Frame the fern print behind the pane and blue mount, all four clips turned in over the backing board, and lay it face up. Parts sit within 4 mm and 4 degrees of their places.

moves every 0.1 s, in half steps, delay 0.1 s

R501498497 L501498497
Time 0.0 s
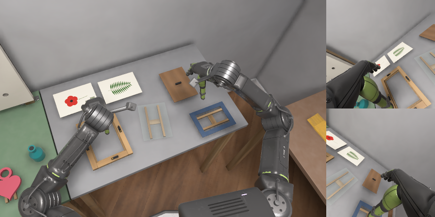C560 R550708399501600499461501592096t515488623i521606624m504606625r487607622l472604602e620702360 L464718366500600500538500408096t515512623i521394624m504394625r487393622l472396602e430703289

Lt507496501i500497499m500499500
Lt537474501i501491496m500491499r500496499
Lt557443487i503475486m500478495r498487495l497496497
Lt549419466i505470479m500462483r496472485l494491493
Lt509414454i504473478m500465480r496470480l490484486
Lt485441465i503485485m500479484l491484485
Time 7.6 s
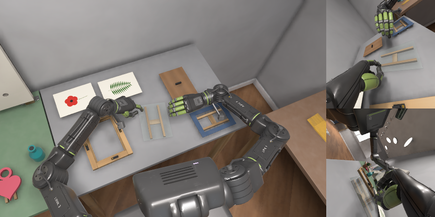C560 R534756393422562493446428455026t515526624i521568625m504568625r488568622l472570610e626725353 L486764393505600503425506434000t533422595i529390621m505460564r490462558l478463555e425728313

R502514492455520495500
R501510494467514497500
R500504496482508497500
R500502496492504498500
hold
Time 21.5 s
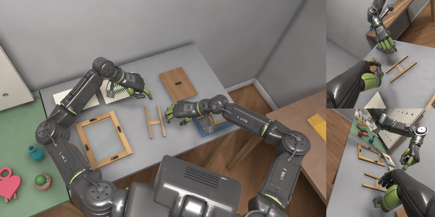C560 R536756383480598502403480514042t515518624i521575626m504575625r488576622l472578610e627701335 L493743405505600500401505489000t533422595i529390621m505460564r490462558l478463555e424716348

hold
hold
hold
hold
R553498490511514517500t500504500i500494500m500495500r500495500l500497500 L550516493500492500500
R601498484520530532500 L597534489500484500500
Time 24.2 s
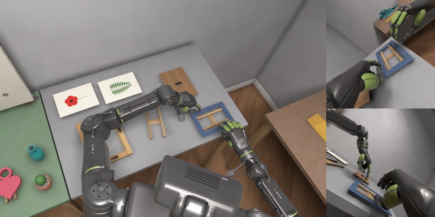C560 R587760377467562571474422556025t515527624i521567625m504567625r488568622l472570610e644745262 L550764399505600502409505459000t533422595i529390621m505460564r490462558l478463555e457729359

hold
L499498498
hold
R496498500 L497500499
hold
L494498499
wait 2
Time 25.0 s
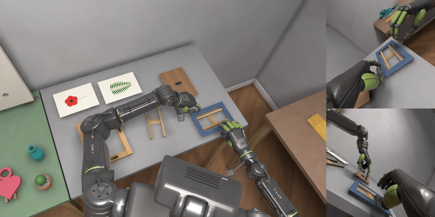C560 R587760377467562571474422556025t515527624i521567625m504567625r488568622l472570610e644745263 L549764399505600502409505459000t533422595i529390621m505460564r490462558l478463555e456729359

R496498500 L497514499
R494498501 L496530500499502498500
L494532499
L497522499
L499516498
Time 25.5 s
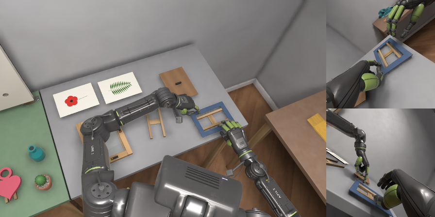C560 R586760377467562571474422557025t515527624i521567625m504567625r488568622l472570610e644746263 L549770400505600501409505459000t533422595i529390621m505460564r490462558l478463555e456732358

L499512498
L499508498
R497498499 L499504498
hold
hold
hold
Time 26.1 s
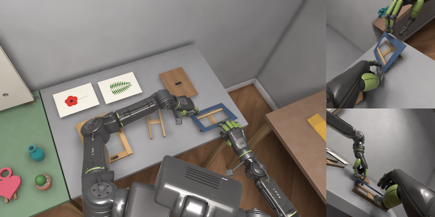C560 R586760377467562571474422556025t515527624i521567625m504567625r488568622l472570610e644746264 L549772400506600501409506459000t533422595i529390621m505460564r490462558l478463555e456733357

R493504511498500501500t500504500i500495500m500495500r500495500l500495500 Li500501500
R489508524
R487510525t500504500i500494500m500495500r500495500l500494500 L497500499
R488508519t500504500i500494500m500495500r500495500l500494500
R491504513i500494500m500495500r500495500l500494500
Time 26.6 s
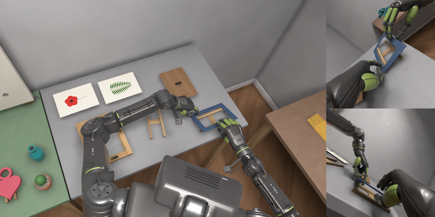C560 R583763383467563571474422557012t516532624i521559626m504560625r488561622l472562610e643748269 L549772400506600501409506459000t533422595i529389621m505460564r490462558l478463555e456733357

R495502508t499504500i500494500m500495500r500495500l501494500
Rt499504500i500494500m500495500r500495500l501494500
Rt500504500i500494500m500495500r500495500l500494500 Li500502501
Rt500504500m500495500r500495500
Rt500504500m500496500r500496500
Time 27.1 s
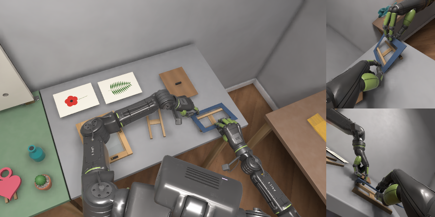C560 R583763383467563571474422557001t515536625i521552626m504553626r488553622l472554610e642748270 L549772400506600501409506459000t533422595i529389621m505460564r490462558l478463555e456733357

Rt500504499i500495498m500500499r500493500l500495499
Rt501510496i499492497m500499498
Rt502516494i499490496m500497498r500497499 Li500503501
Rt502518493r501496498
Ri499490496m500497499
hold
L499496498
L499482498
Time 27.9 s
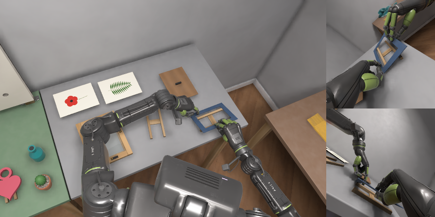C560 R583763383467562571474422557000t515538624i522550626m504551624r487550622l472549609e642748270 L549772400506600501409506459000t533422595i529390621m505460564r490462558l478463555e456733357

L502466499
R497496499 L502448499i500499500
L493442500502500499500
L452458514
R497492502 L408482527
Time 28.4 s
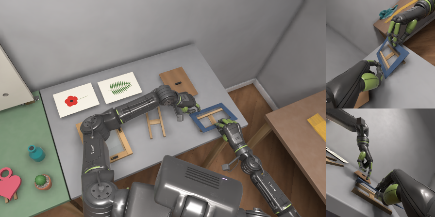C560 R583763384467562571474422557000t515538624i522550626m504551624r487549622l472549609e642748270 L548762400506600502409506460000t533422595i529391622m505460564r490462558l478463555e453728359

R489456516 L384494533
R481416531 L384498533e426484476
R486394530 L386496533
R491392520 L386496533
R495414508 L386496533
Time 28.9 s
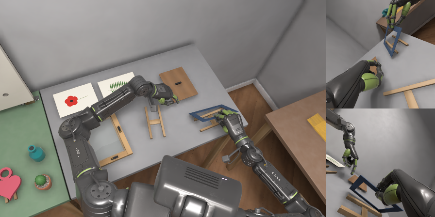C560 R581746390467563571474422557000t515539624i522551626m504551624r488548622l472549609e651732284 L518761410506600502409506459000t533422595i529391622m505460564r490462558l478463555e434725352

R497442502 L385496532
R497470499 L387496531
L391494533
L413496526
L436496519
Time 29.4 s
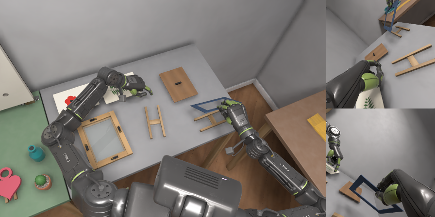C560 R580736390467563570474422557000t515539624i522551626m504551624r488548622l472549609e653726286 L489760419506600502409506459000t533422595i529391622m505460564r490462558l478463555e425722346

L463498509
L483496503
hold
L499498498
hold
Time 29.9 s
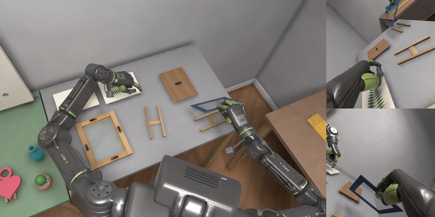C560 R580736390467563571474422557000t515539624i522551626m504551624r488548622l472549609e653726286 L482760421506600502409506459000t533422595i529391622m505460564r490462558l478463555e424722346

hold
hold
hold
Rt501515495i498489496m500497499r501496498
R502498499
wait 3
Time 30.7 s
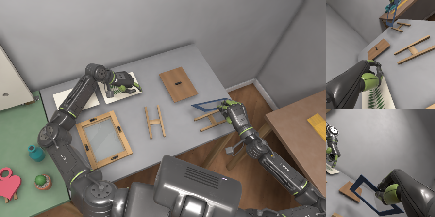C560 R580736391467563571474422557000t515539624i521551626m504550624r488548622l472549609e653726286 L482760421506600502409506459000t533422595i529391622m505460564r490462558l478463555e424722346

R490498473 L508498471
R478498450 L514498447
R478496450 L512498448e469494472
R486496466500500500500 L508496464
hold
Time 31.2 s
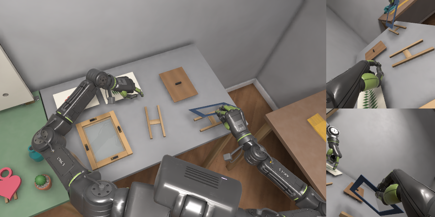C560 R577735382467563571474422557000t515539624i521551626m504550624r488548622l472549609e654727282 L484760412505600502409506459000t533422595i529391622m505460564r490462558l478463555e418721341

R498500497 L502500496499500498500
hold
hold
hold
B502498506
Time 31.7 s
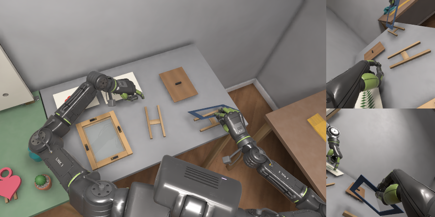C560 R576736381467563570474422557000t515539624i521551626m504550624r488548622l472549609e654727281 L484760411506600502409507459000t533422595i529391622m505460564r490462558l478463555e418721340

B507496516
B512493528
Rt500515494m501497498r500498499 B517490539
B521487549
B525485558
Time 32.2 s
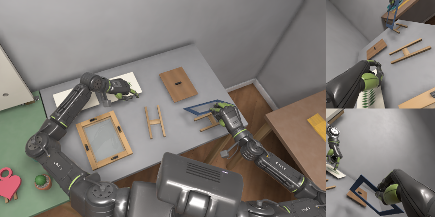C560 R569735391461563567469422555000t515539624i521551626m504550624r488548622l472549609e657727303 L475760412506600503413507451000t533422595i529391622m505460564r490462558l478463555e416721334

B528483565
B531482571
B532482575
R500498500 B534481578
B534481579
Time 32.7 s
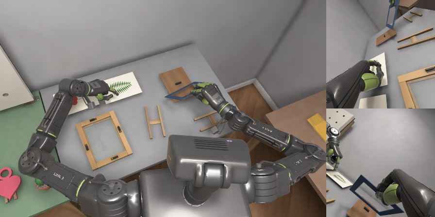C560 R548736413445563555456422545000t515539624i521551626m505550624r488548622l472549609e655727352 L451760409505600504429507430000t533422595i529391622m505460564r490462558l478463555e414721318

B534481578
B532481576
B530482571
B528484564
B525486557
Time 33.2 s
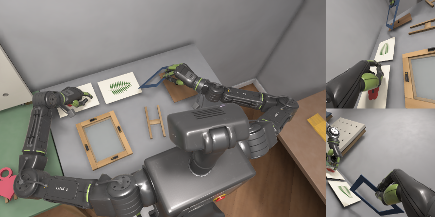C560 R516736431431563535445422530000t515539624i521551626m505550624r488548622l472549609e639727400 L425760399504600505453506412000t533422595i529391622m505460564r490462558l478463555e416721302

B521488549
B516490537
B511493527
B506496516
hold
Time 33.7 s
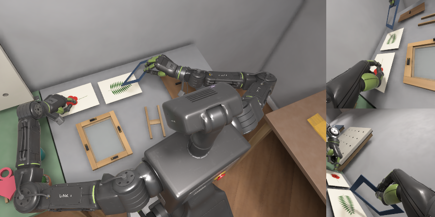C560 R501736436427563526441422523000t515539624i521551626m505550624r488548622l472549609e627727420 L415760392503600506465506407000t533422595i529391622m505460564r490462558l478463555e418721294

hold
hold
hold
hold
R489488479499484494500
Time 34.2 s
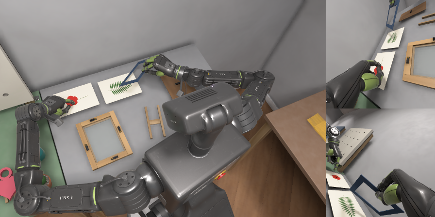C560 R501735436427563526441422522000t515539624i521551626m505550624r488548622l472549609e627727420 L415760391503600506465507407000t533422595i529391622m505460564r490462558l478463555e419721294

R480478456500468488500e485456528
R474472448499464487500e477444535
R474476448498464489500
R474478448499464491500
R473482446499462491500
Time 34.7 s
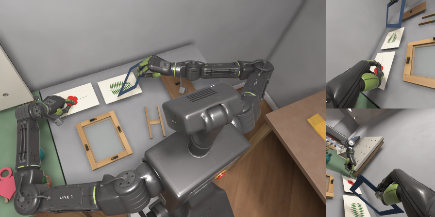C560 R495731424429570505430428505000t515539624i521551626m505550624r488548622l472549609e621713429 L415760391503600506465507407000t533422595i529391622m505460564r490462558l478463555e419721294

R464484431497456495500
R456488414497448499500
R452498405498448504500
R450510401495454508500
R451524399496464512500
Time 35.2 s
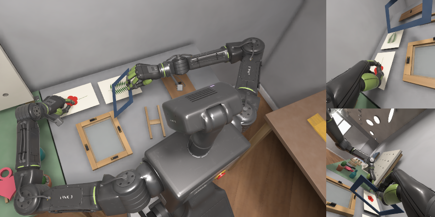C560 R484729402434570474434429476000t515539624i521551626m505550624r488548622l472549609e600697438 L415760391503600506465507407000t533422595i529391622m505460564r490462558l478463555e419721294

R453532399496474517500
R456542403495484518500
R458548406495492518500
R466544422497498514500
R478534446499502510500
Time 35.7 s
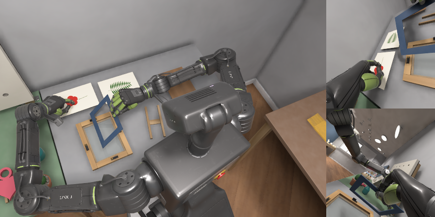C560 R471739375431559459450419469000t515539624i521551626m505550624r487548622l472549609e582726435 L415760391503600506465507407000t533422595i529391622m505460564r490462558l478463555e419721294

R488518470
R496508486499502503500
hold
R503500498
hold
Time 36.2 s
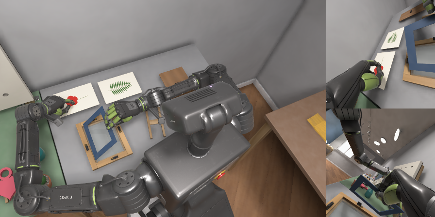C560 R468743369428557460452418470000t515539624i521551626m505550624r487548622l472549609e580734431 L415760391503600506465507407000t533422595i529391622m505460564r490462558l478463555e419721294

hold
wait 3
L504496500
R504498500
hold
hold
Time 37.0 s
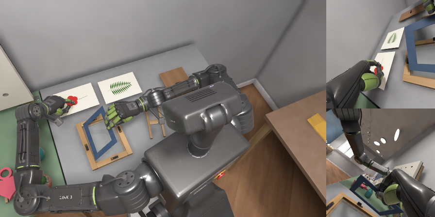C560 R468743369428557460452418470000t515539624i521551626m505550624r487548622l472549609e580734431 L415760391503600506465507407000t533422595i529391622m505460564r490462558l478463555e419721294

hold
R500516500502496499500
R498532501502494499500
R498530501502496499500t499515494i499490496r501497498 L503498501
R500518500502498499500
R500508500
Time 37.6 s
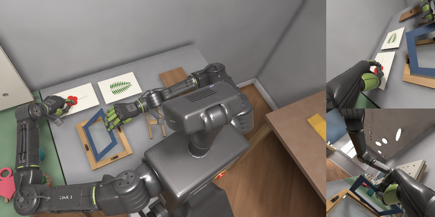C560 R467749369430558458452418467000t515538624i521550625m505550624r488547621l472549609e578732432 L415760391503600506465507407000t533422595i529391622m505460564r490462558l478463555e419721294

R500502500
R498498501
R497498502i499493497r500498499
R497498502
R498500501
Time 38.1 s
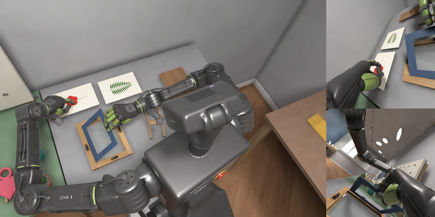C560 R466750370430558458452419467000t515538624i521550625m505550624r488548621l472549609e577732432 L415760391503600506465507407000t533422595i529391622m505460564r490462558l478463555e419721294

R502504496504500502500
R506506491508500505500
R506504491508500505500
R504506495507500500500t500512496i500494498m500498499
R508508497508502490500t500504499i500498500m500499500r500499500
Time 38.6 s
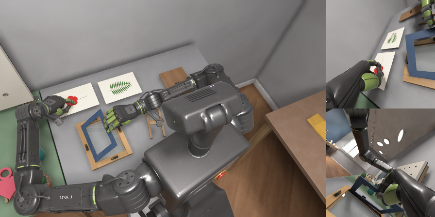C560 R466751369429558461454419463000t514538624i521550625m505550624r487548621l472549609e577733431 L415760391503600506465507407000t533422595i529391622m505460564r490462558l478463555e419721294

R513510501509504480500t500499500i500501500m500501500r500501500l500501500
R515512505509506473500t500497500i500503501m500503500r500504500l500504500
R512514504509506473500t500495500i500504501m500505500r500505500l499505500
R509518504510506475500t500483500i499519500m500514500r500518501l499518501
R507520500511504472500t500481500i499522499m500518501r500522501l499522501
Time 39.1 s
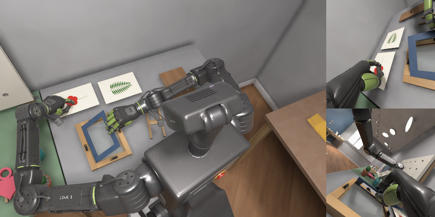C560 R469756370442576470436435459012t515529624i521557627m504557624r487556622l471557609e576725435 L415760391503600506465507407000t533422595i529391622m505460564r490462558l478463555e419721294

R504520500511504472500i500514498m500516501r501516500
R502520499510506475500i500508499m500511501r500510499l500510500
R502522499510506475500r500505499l502506499
R501520497512506474500
R496518498512506474500t500501500
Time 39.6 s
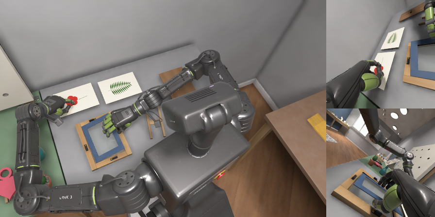C560 R470763370462591481420458457044t515515624i521574626m504574625r487575621l472577609e566715436 L415760391503600506465507407000t533422595i529391622m505460564r490462558l478463555e419721294

R496512498510504475500t500503500
R507506500512504474500
R519502504511502476500
R518502503508500486500
R508504502e492484498
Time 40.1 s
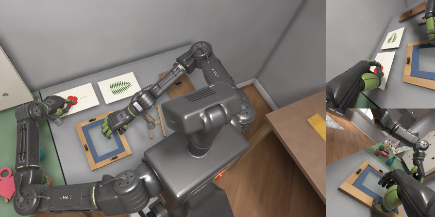C560 R472766371481598490412479457042t515518624i521575626m504575625r487576621l473578609e558703435 L415760391503600506465507407000t533422595i529391622m505460564r490462558l478463555e419721294

R498504497
R489502493
R484500489
R485498491
R491496494t500501500
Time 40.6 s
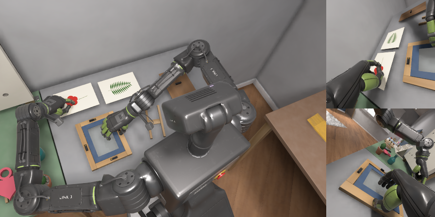C560 R470767370482598491412480456042t515518624i521575626m504575625r487576621l473578609e554702434 L415760391503600506465507407000t533422595i529391622m505460564r490462558l478463555e419721294

R499494498
hold
R503494501
hold
hold
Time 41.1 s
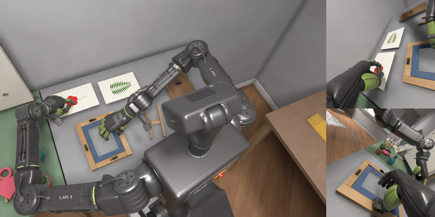C560 R469766370482598491412480456041t515519624i521575626m504575625r487576621l473578609e553702434 L415760392503600506465507407000t533422595i529391622m505460564r490462558l478463555e419721294

R502474499
R494454506499502503500
R466462536498512508500
R433486566494522513500
R418500580493528516500e492534495
